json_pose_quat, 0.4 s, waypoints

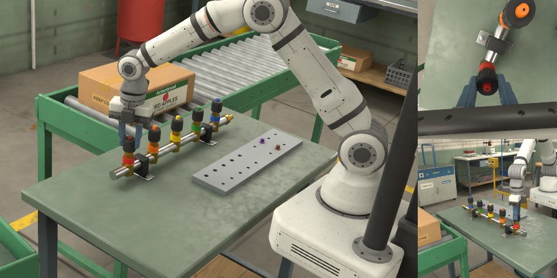R 608 237 123, 0 -1 -100, -86 -51 1, 32. Base. Camera -378 1245 866, 52 -73 -45, -77 -63 12
{"arm": {"position": [0.608, 0.237, 0.123], "rotation": [0.004, 0.868, -0.496, 0.000], "gripper": 0.032}, "base": [0.000, 0.000, 0.000]}

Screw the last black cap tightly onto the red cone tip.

{"arm": {"position": [0.608, 0.237, 0.122], "rotation": [0.000, 0.834, -0.552, -0.003], "gripper": 0.020}}
